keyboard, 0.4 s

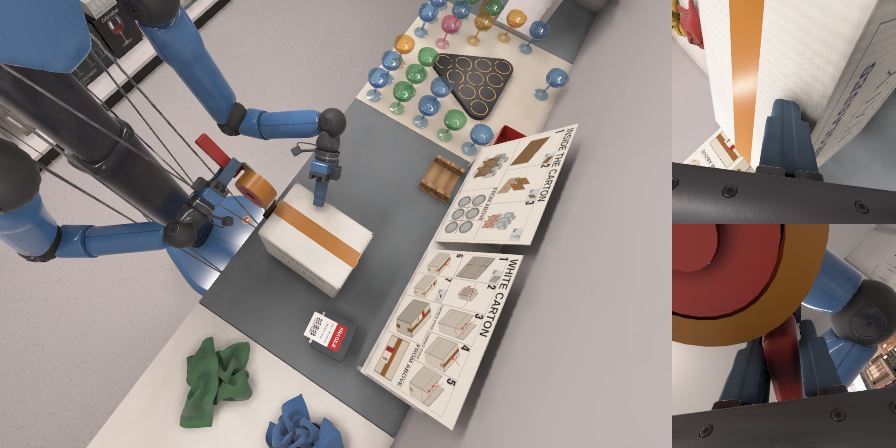R -220 776 425, 50 -6 86, -54 75 37, 28. L 14 856 357, -13 66 -74, 40 72 57, 0. Base. Camera 1105, 7 94 32, 100 -7 0

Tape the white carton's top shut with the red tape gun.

R> a47 r8 s7 i1 j1 x28
